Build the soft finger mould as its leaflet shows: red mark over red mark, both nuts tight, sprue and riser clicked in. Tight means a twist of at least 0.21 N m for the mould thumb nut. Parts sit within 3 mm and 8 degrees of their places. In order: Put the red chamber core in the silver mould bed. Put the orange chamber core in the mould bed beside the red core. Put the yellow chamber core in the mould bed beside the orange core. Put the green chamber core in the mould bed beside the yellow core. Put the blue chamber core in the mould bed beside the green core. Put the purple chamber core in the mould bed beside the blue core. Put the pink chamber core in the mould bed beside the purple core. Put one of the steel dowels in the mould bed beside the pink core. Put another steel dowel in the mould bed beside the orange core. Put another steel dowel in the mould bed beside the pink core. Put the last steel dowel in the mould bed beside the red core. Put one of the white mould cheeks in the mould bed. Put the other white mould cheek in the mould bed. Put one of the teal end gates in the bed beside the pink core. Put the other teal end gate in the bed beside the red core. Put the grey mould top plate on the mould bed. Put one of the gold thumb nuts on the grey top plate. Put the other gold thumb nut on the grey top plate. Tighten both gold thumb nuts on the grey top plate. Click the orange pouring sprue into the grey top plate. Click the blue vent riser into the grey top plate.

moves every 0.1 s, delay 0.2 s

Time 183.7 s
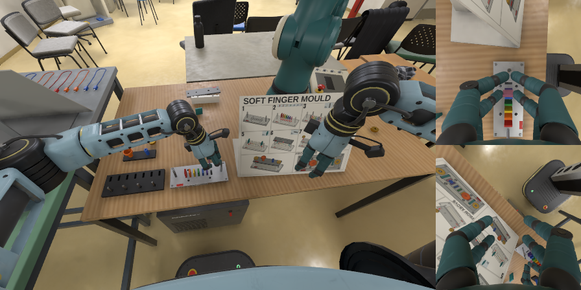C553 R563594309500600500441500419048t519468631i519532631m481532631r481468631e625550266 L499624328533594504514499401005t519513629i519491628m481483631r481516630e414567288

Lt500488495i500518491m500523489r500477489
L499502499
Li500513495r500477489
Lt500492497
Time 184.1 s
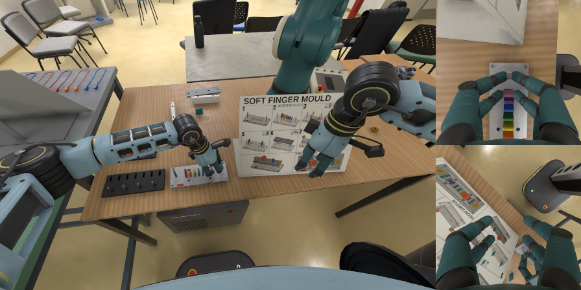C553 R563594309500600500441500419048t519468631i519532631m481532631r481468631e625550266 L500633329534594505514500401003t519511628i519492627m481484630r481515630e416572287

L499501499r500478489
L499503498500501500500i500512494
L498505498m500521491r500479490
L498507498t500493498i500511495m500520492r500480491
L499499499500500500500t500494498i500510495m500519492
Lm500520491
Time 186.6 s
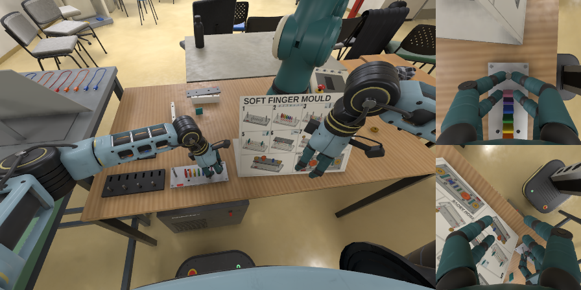C553 R563594309500600500441500419048t519468631i519532631m481532631r481468631e625550266 L500635328535594504514499401005t518511629i519490628m481484630r481515630e416572287

L499499498
Li500506498
L500498499500500500500m500512496
hold
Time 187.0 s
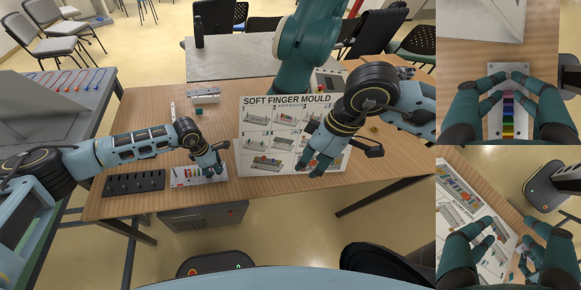C553 R563594310500600500441500419048t519468631i519532631m481532631r481468631e625550266 L500635328534594504513499401004t519511628i519490628m481484630r481515630e416573287

hold
hold
L499497498t500495498i500512494m500518492r500482492
L499494498t500494497i500514493m500520491r500481491
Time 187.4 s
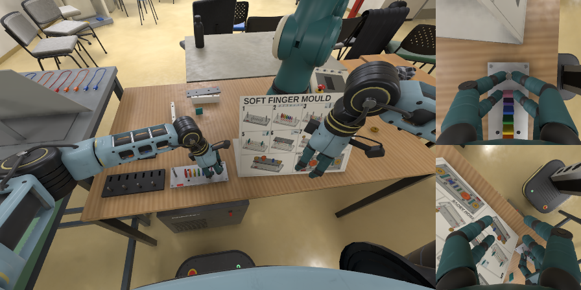C553 R563594309500600500441500419048t519468631i519532631m481532631r481468631e625550266 L500635328534594504514499401004t519511628i519490628m481484630r481515630e416572287

Lt500494498
L500495498t500495498m500519492
hold
Lt500496499i500512494r500482492
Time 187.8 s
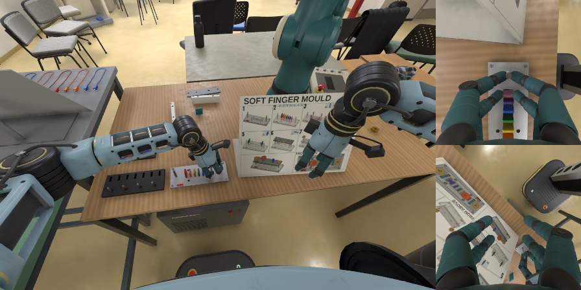C553 R563594309500600500441500419048t519468631i519532631m481532631r481468631e625550265 L500634328534594504514499401003t519510628i519491628m481484630r481515630e416572287

Lm500517493r500483493
L500498498t500497499i500511494r500484493
L500499498502500500500i500510495m500515494r500485494
L500499497503500500500t500498499r500486494
L500501497503500500500i500509496m500514495
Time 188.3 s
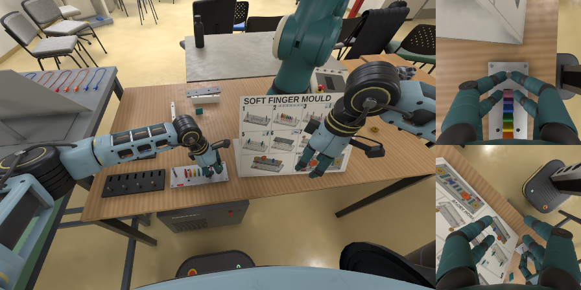C553 R563594309500600500441500419048t519468631i519532631m481532631r481468631e625550265 L500634328534594504514499401003t519510628i519491628m481484630r481515630e416572287

L500502497503500500500
L500504497t500499500
L500505497r500486495
L500499499
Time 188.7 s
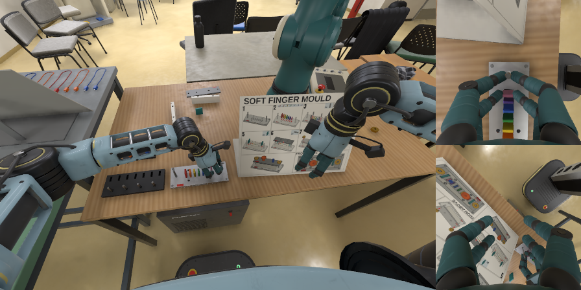C553 R563594309500600500441500419048t519468631i519532631m481532631r481468631e625550266 L500634328534594508514503401003t519510628i519491628m481484630r481515630e415572287

L500497498
hold
hold
hold
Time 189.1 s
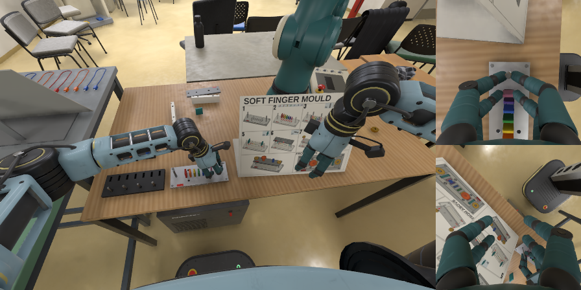C553 R563594309500600500441500419048t519468631i519532631m481532631r481468631e625550265 L500635328534594508514503401004t519511629i519491628m481484630r481515630e415572287

hold
L499499499i500509496m500512496r500488495
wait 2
L500499498
L499499499
hold
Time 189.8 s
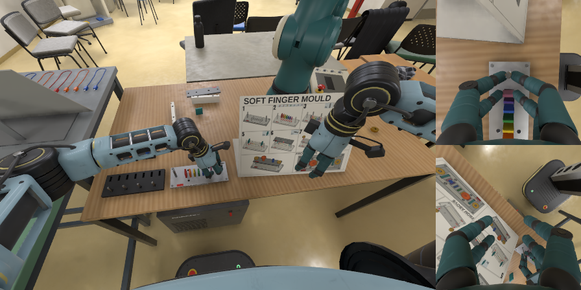C553 R563594309500600500441500419048t519468631i519532631m481532631r481468631e625550266 L500635328534594508514503401003t519511629i519491628m481484630r481515630e415572287

hold
hold
Li500507496
Lt500499499i500504498m500506498r500494498
Lt500501500i500499500m500499500r500501500
hold
hold
Li500501500m500501500r500499500
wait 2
L499500499r500498499
Li500502499m500502499
hold
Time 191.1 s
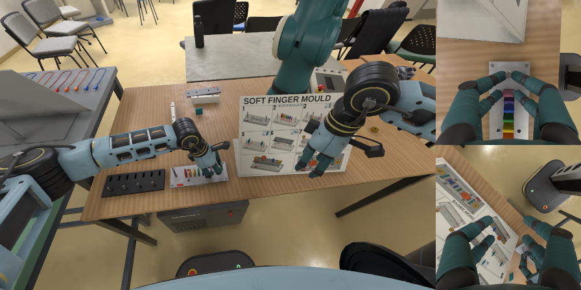C553 R563594309500600500441500419048t519468631i519532631m481532631r481468631e625550266 L500635328534594508514503401006t519512629i519490629m481482631r481516631e415572287

hold
Lm500502499
L499499498i500502499r500498499
L500498496
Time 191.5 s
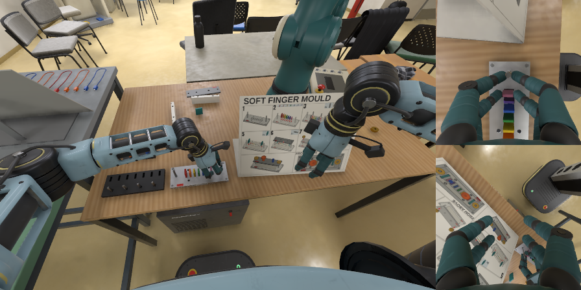C553 R563594309500600500441500419048t519468631i519532631m481532631r481468631e625550266 L500635328534594508514503401005t519512629i519490628m481482630r481516630e415572287

L501498495m500503500r500497500
Li500503499r500497500
hold
hold
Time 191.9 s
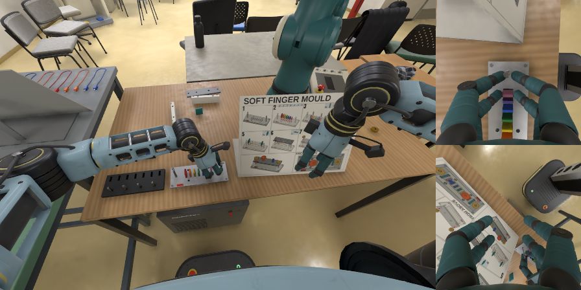C553 R563594309500600500441500419048t519468631i519532631m481532631r481468631e625550266 L500634327534594508514504401007t519512629i519488629m481482630r481516630e415572287

L500499498499500500500i500506498
L500501499497500500500i500507498m500503499
L501502500496501499500
L501505500i500507498r500496499
L500506499
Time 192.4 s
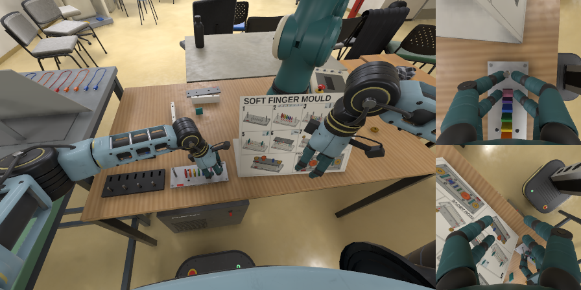C553 R563594309500600500441500419048t519468631i519532631m481532631r481468631e625550266 L500635328534594506514502401007t519512629i519489629m481482631r481516631e415572287

L500507498i500507497r500496498
L500506498500500500500m500504498
hold
L500502497
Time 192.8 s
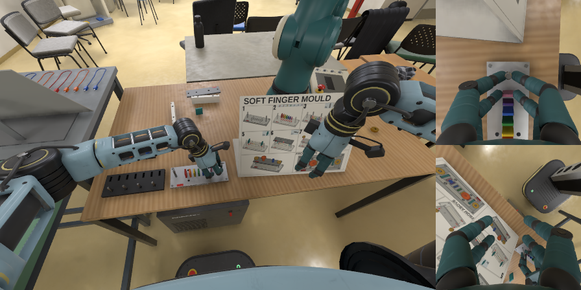C553 R563594309500600500441500419048t519468631i519532631m481532631r481468631e625550266 L500637328535594504514500401005t519512629i519490629m481482631r481515631e416573287

L500501497
hold
Lm500504499
L499499499500500500500
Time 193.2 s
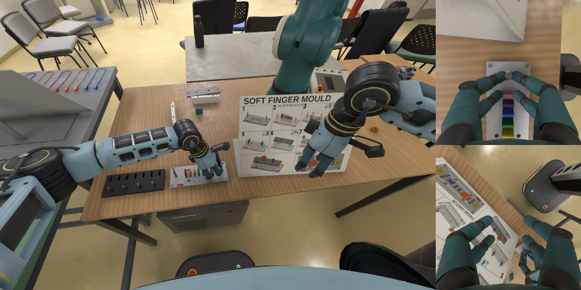C553 R563594309500600500441500419048t519468631i519532631m481532631r481468631e625550266 L500637328535594504514500401005t519512629i519490628m481483630r481516630e416573287

Lr500496499
hold
Lt500499500
Lr500495499
hold
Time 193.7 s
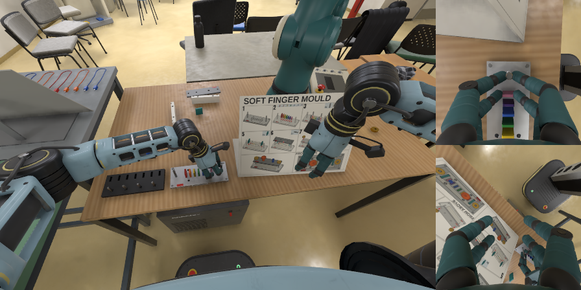C553 R563594309500600500441500419048t519468631i519532631m481532631r481468631e625550266 L500637328535594504514499401005t519512629i519491628m481483630r481516630e416573287

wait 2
Lt500502500i500504498m500502500r500497499
Lt500511501i500494500m500494500r500504499
Lt500513501i500490501m500492500r500506499
Lt500509501i500487501m500492500r500508499
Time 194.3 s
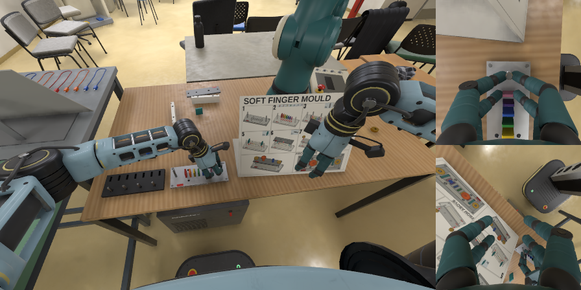C553 R563594309500600500441500419048t519468631i519532631m481532631r481468631e625550266 L500637328535594504514499401005t519512629i519491628m481483630r481516631e416573287

Li500490502m500497501r500506501
Lt500501501r500503501
hold
Li500498501
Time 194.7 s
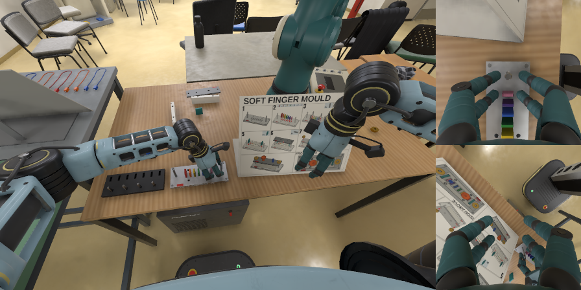C553 R563594309500600500441500419048t519468631i519532631m481532631r481468631e625550266 L500637328534594504514499401028t519523630i519479629m481475631r481523630e416573287

hold
hold
L500487499
L499473498t500495500i500504500m500506500r500496500
L494461497499499500500
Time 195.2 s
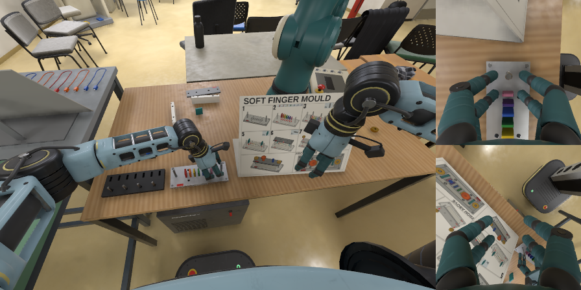C553 R563594309500600500441500419048t519468631i519532631m481532631r481468631e625550266 L500637328534594504514499401032t519524631i519476631m481476631r481524631e416573287

L488459496498494501500t500495500i500505500m500506500r500496500
L485467496493479501500t500496500i500504500m500504500r500496500
L485479496488462501500t500499500i500501500m500502499r500499500
L484489496484451501500t500494498i500508498m500509497r500492498
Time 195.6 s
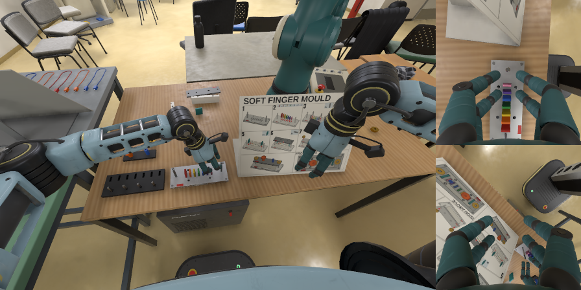C553 R563594309500600500441500419048t519468631i519532631m481532631r481468631e625550266 L498624327534594505519498402022t519519631i519480631m481482631r481520631e413568287

L482493497484448501500t500499500i500502500m500501500r500498500
L480496496484448502500t500496499i500506499m500506499r500495499
L479498496484447502500t500502501i500498501m500497501r500501501
L478499495483447502500i500498501
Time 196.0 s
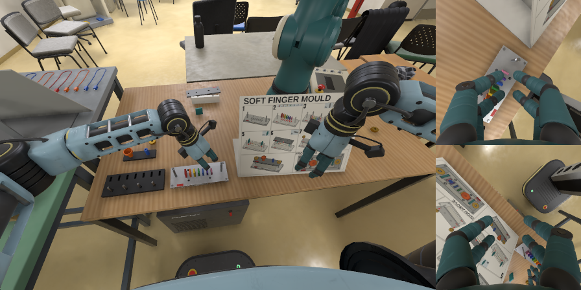C553 R563594310500600500441500419048t519468631i519532631m481532631r481468631e625550266 L492620326530595506570483430014t519515630i519485630m481486630r481515630e409566286

L477500496484447501500
L477500496485447501500
L476500495486446501500
L477500495487446502500
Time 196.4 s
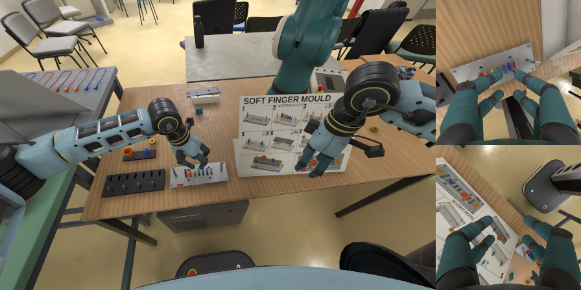C553 R563594309500600500441500419048t519468631i519532631m481532631r481468631e625550266 L484620325525597504597476492017t519517631i519484631m481484631r481516631e406566283

L477500495489446502500
L477499496490446502500
L477500496490445502500
L477500496489445503500
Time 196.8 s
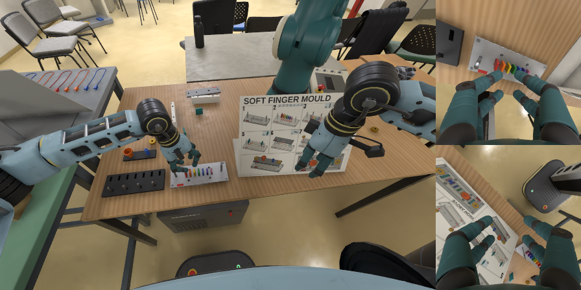C553 R563594310500600500441500419048t519468631i519532631m481532631r481468631e625550266 L476620324520598505580481557017t519517631i519483631m481484631r481516631e401567280

L477500495489446503500e492497494
L477499495490446503500
L477499496491446502500
L477500496492445502500
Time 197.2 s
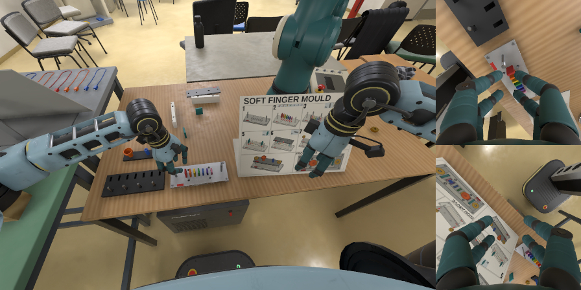C553 R563594310500600500441500419048t519468631i519532631m481532631r481468631e625550266 L467620323514599503525493596017t519517631i519483631m481484631r481516631e398567277

L477500496494445502500
L477500495495445503500
L477500495496445503500
L478501495496445503500
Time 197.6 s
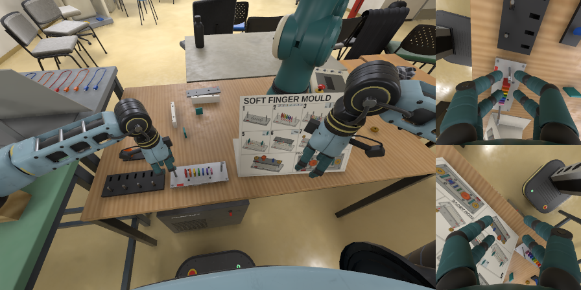C553 R563594310500600500441500419048t519468631i519532631m481532631r481468631e625550266 L459620321510599503458502591017t519517631i519483631m481484631r481516631e394566273

L478502496496445503500
L480503496496445503500
L482505497497446503500e497501495
L484511497497454503500e497501495
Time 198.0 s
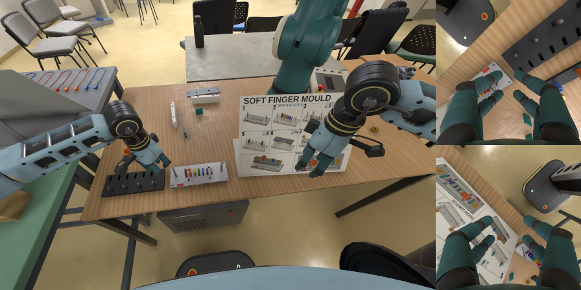C553 R563594310500600500441500419048t519468631i519532631m481532631r481468631e625550266 L451620320504600503410503544017t519517631i519483631m481484631r481516631e391567269

L484517497498464502500
L488523497499479501500
L492526497
L496519498500498500500
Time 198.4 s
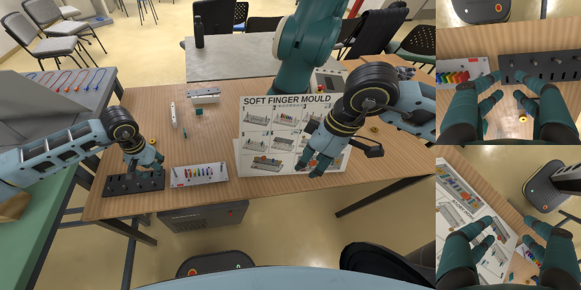C553 R563594310500600500441500419048t519468631i519532631m481532631r481468631e625550266 L445625319500600500400501491017t519517631i519483631m481484631r481516631e389568267

hold
hold
L500500499
hold
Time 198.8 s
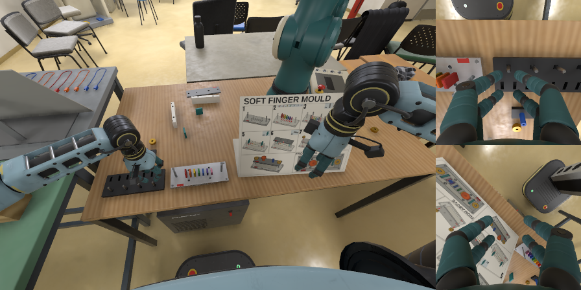C553 R563594310500600500441500419048t519468631i519532631m481532631r481468631e625550266 L444631319500600500401500486017t519517631i519483631m481484631r481516631e389570265

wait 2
L500505500
L500511500
L500514500
L500514500
L500509499
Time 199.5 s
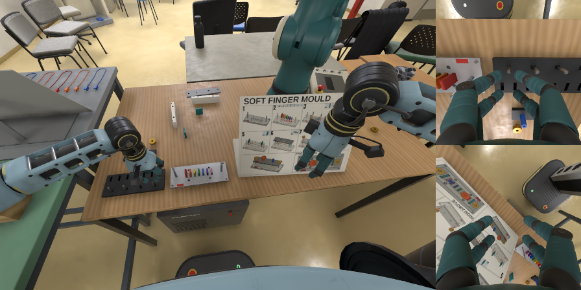C553 R563594310500600500441500419048t519468631i519532631m481532631r481468631e625550266 L444633319500600500401500486017t519517631i519483631m481484631r481516631e389571265

hold
hold
Lt500495500i500505500m500504500r500496500
hold
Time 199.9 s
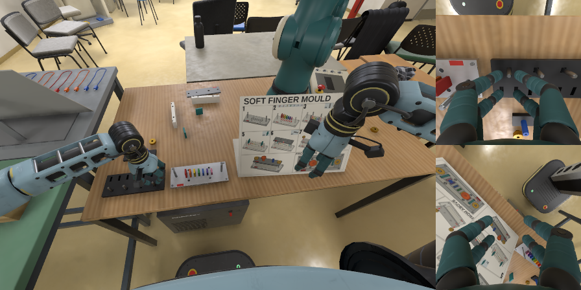C553 R563594310500600500441500419048t519468631i519532631m481532631r481468631e625550266 L444637319500600500401500487017t519517631i519483631m481484631r481516631e390572265

Lt500495500i500505500m500504500r500496500
Lt500495500i500505500m500504500r500496500
Lt500495500i500505500m500504500r500496500
Lt500499500i500501500m500504500r500496500
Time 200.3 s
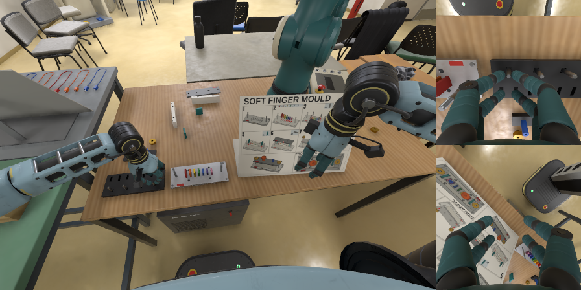C553 R563594310500600500441500419048t519468631i519532631m481532631r481468631e625550266 L444637319500600500401500487008t519512631i519488631m481487631r481513631e390572265

Lm500504500r500496500
Li500500499m500504500r500496500
Lt500498499i500502499m500502500
Lt500495498i500508497m500504498r500496498
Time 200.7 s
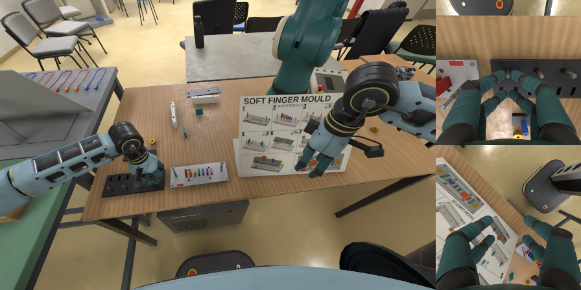C553 R563594310500600500441500419048t519468631i519532631m481532631r481468631e625550266 L444637319500600500401500487006t519511632i519488632m481492631r481508631e390572265

Lt500493497i500511496m500507496r500493496
hold
Lm500506497
hold
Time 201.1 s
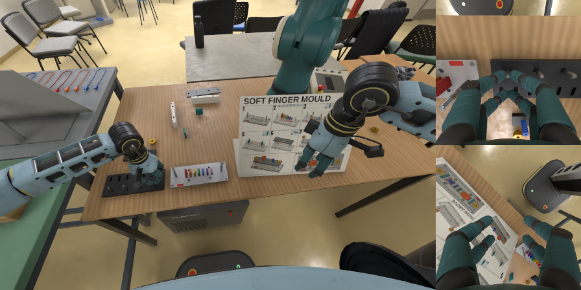C553 R563594310500600500441500419048t519468631i519532631m481532631r481468631e625550266 L444637319500600500401500487004t519510631i519489631m481494630r481506630e390572265

hold
L499487500
L499473500
L500459499
L501452499
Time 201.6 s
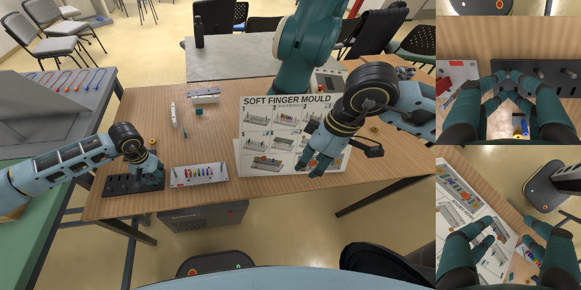C553 R563594310500600500441500419048t519468631i519532631m481532631r481468631e625550266 L444636319500600500401500487003t519509631i519490631m481494630r481506630e390572265

L501448499
L504449501
L517461507
L532478513
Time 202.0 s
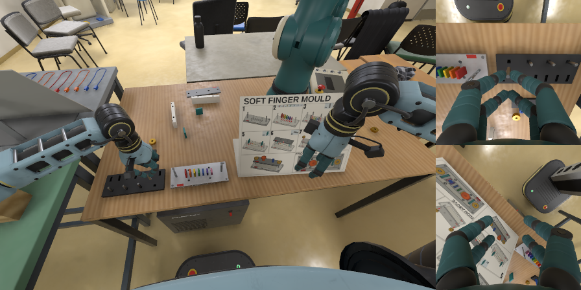C553 R563594310500600500441500419048t519468631i519532631m481532631r481468631e625550266 L444620319500600501401501487003t519509631i519490631m481494630r481506630e388567266

L545499518
L550515520e539507536
L551524520
L551526520
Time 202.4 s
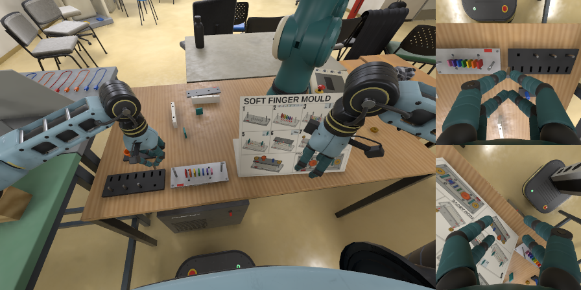C553 R563594310500600500441500419048t519468631i519532631m481532631r481468631e625550266 L453611323500600500401500487003t519509631i519490631m481494630r481506630e395565275

L551527520
L551527520
L551528520
L549527519
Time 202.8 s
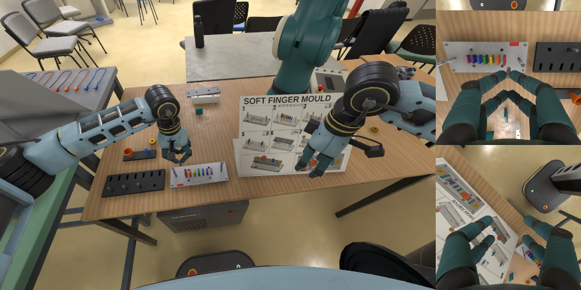C553 R563594309500600500441500419048t519468631i519532631m481532631r481468631e625550266 L472619331500600499401500487003t519509631i519490631m481494630r481506630e410568286

L539525515
L527521510
L514514505
hold
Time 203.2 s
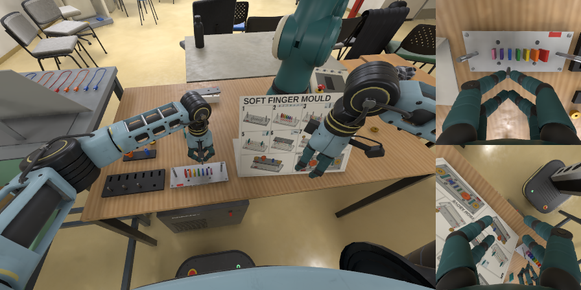C553 R563594309500600500441500419048t519468631i519532631m481532631r481468631e625550266 L489629338500600499401499487003t519509631i519490631m481494630r481506630e428572291

hold
hold
hold
L499500499
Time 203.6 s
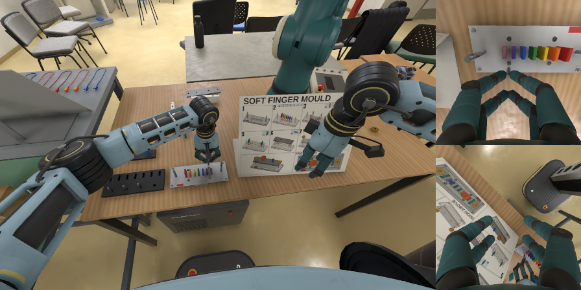C553 R563594309500600500441500419048t519468631i519532631m481532631r481468631e625550266 L492633340500600500401500487003t519509631i519490631m481494630r481506630e432573292

L499500497500499499500
L498501495501499498500
L498501493501500497500
L498502493
L499502495500500498500
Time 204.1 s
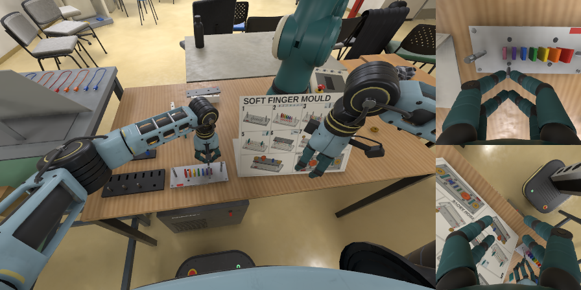C553 R563594309500600500441500419048t519468631i519532631m481532631r481468631e625550266 L492633339501600500401501486003t519509631i519490631m481494630r481506630e431573292

L499503497
L500503499
L500502499
L499501499
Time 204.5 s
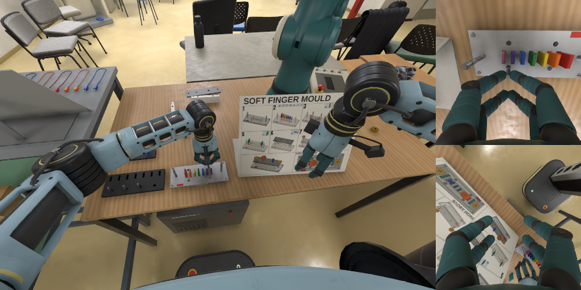C553 R563594309500600500441500419048t519468631i519532631m481532631r481468631e625550266 L492634338504600501401504486003t519509631i519490631m481494630r481506630e429574291

L499501499
L499503499
L499504499
L499505499
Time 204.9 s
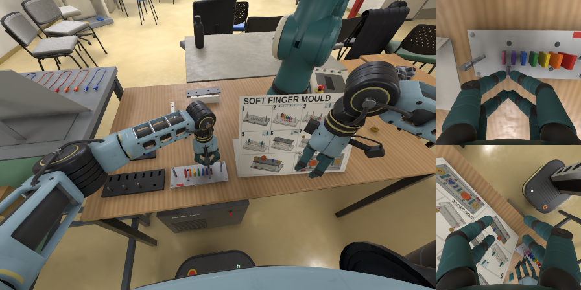C553 R563594309500600500441500419048t519468631i519532631m481532631r481468631e625550266 L492635338504600501401504486003t519509631i519490631m481494630r481506630e429575291

L499505499
hold
hold
hold
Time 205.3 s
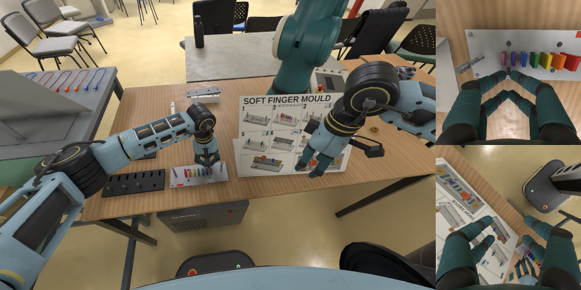C553 R563594309500600500441500419048t519468631i519532631m481532631r481468631e625550266 L492637338504600501401504486003t519509631i519490631m481494630r481506630e429575290

Lt500497499i500505498m500503499r500497499
Lt500501500i500501500m500501500r500501500
Lt500502500i500498500m500498500r500502500
Lt500504500i500496500m500496500r500504500
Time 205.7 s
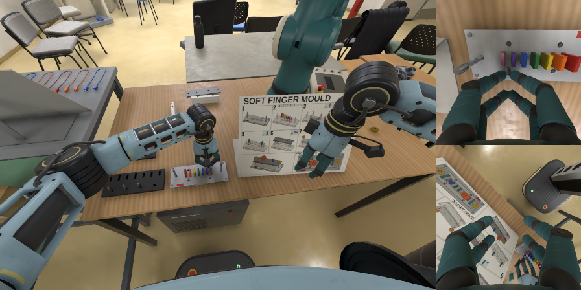C553 R563594309500600500441500419048t519468631i519532631m481532631r481468631e625550266 L492637338504600501401504486004t519509631i519490631m481494630r481506630e430576290

Lt500508500i500492500m500491500r500508500
Lm500491501r500509501
Lt500504500i500496500
Lm500496500
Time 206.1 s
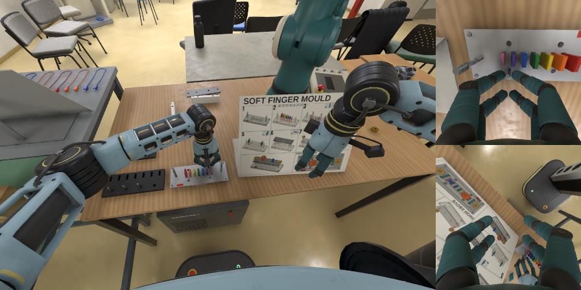C553 R563594309500600500441500419048t519468631i519532631m481532631r481468631e625550266 L492637338504600501401504486012t519514631i519486631m481490630r481511630e429576290

Lr500502500
hold
Lm500499500
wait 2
L499488499
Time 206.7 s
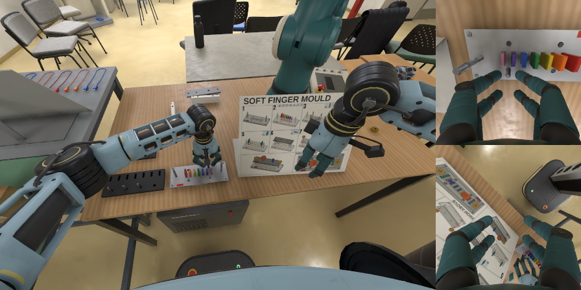C553 R563594309500600500441500419048t519468631i519532631m481532631r481468631e625550266 L492637338504600501401504486020t519518631i519482631m481482631r481518631e429576290

L498476498t500499500i500502499r500499500
L493464497t500496499i500507498m500505499r500494499
L485459494t499500500i500501500m500499500r500499500
L469467489t500497499i500505499m500505499r500495499
L455478484499500501500t500501501i500498501m500499501r500502501
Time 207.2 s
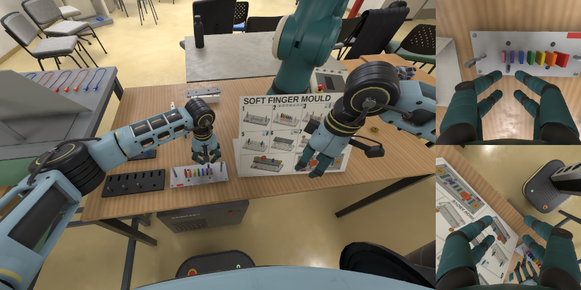C553 R563594309500600500441500419048t519468631i519532631m481532631r481468631e625550266 L491630337504600501401504486017t519517631i519484631m481483631r481516631e428573291

L445490481
L441497480499500502500
L441500480
L441502480r500501500
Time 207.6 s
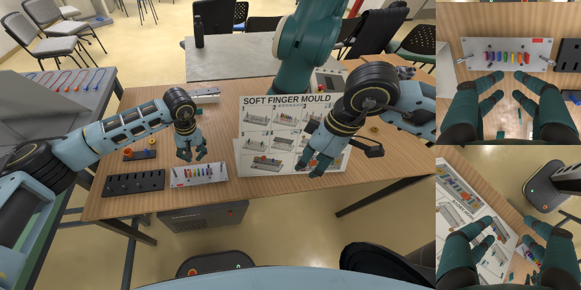C553 R563594309500600500441500419048t519468631i519532631m481532631r481468631e625550266 L478621333503600501401504486015t519516631i519485631m481484631r481515631e414570287

L441501480499500502500
L441502480
L441502479
L442503480498500501500
